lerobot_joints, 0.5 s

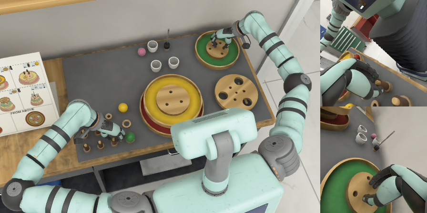R joints 70 64 -40 63 122 -81 -20, 661 -351 55, -1 -2 -100, 65 76 -3, 24, tips 12 21 105, 17 57 105, 3 58 105. L joints 69 80 -52 118 144 -83 -41, 416 194 64, 0 0 -100, 39 92 0, 19, tips 12 -24 104, 20 -57 105, 5 -55 105. Torso joints 136. Base. Camera -42 256 1226, 40 -20 -89, -36 -93 5
{"right_j1.pos": 70.2, "right_j2.pos": 64.5, "right_j3.pos": -39.9, "right_j4.pos": 63.4, "right_j5.pos": 121.6, "right_j6.pos": -80.6, "right_j7.pos": -19.6, "right_grip.pos": 29, "right_thumb_x.pos": 12.4, "right_thumb_y.pos": 21.2, "right_thumb_z.pos": 104.8, "right_index_x.pos": 17.5, "right_index_y.pos": 57.2, "right_index_z.pos": 105.0, "right_middle_x.pos": 3.4, "right_middle_y.pos": 57.7, "right_middle_z.pos": 104.9, "left_j1.pos": 68.6, "left_j2.pos": 79.5, "left_j3.pos": -52.0, "left_j4.pos": 118.0, "left_j5.pos": 144.2, "left_j6.pos": -83.0, "left_j7.pos": -41.0, "left_grip.pos": 24, "left_thumb_x.pos": 12.2, "left_thumb_y.pos": -24.4, "left_thumb_z.pos": 104.5, "left_index_x.pos": 19.5, "left_index_y.pos": -57.1, "left_index_z.pos": 105.2, "left_middle_x.pos": 5.0, "left_middle_y.pos": -55.3, "left_middle_z.pos": 105.0, "t1.pos": 135.6, "forward.pos": 0.0, "left.pos": 0.0, "turn_left.pos": 0.0}

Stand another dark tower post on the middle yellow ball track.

{"right_j1.pos": 70.2, "right_j2.pos": 64.5, "right_j3.pos": -39.9, "right_j4.pos": 63.4, "right_j5.pos": 121.6, "right_j6.pos": -80.6, "right_j7.pos": -19.6, "right_grip.pos": 30, "right_thumb_x.pos": 12.3, "right_thumb_y.pos": 21.2, "right_thumb_z.pos": 104.8, "right_index_x.pos": 16.9, "right_index_y.pos": 57.3, "right_index_z.pos": 105.0, "right_middle_x.pos": 3.4, "right_middle_y.pos": 57.8, "right_middle_z.pos": 104.9, "left_j1.pos": 66.6, "left_j2.pos": 78.5, "left_j3.pos": -52.5, "left_j4.pos": 117.7, "left_j5.pos": 141.7, "left_j6.pos": -81.7, "left_j7.pos": -42.2, "left_grip.pos": 0, "left_thumb_x.pos": 13.2, "left_thumb_y.pos": -28.1, "left_thumb_z.pos": 104.5, "left_index_x.pos": 19.6, "left_index_y.pos": -53.4, "left_index_z.pos": 105.3, "left_middle_x.pos": 6.0, "left_middle_y.pos": -51.8, "left_middle_z.pos": 105.1, "t1.pos": 135.6, "forward.pos": 0.0, "left.pos": 0.0, "turn_left.pos": 0.0}
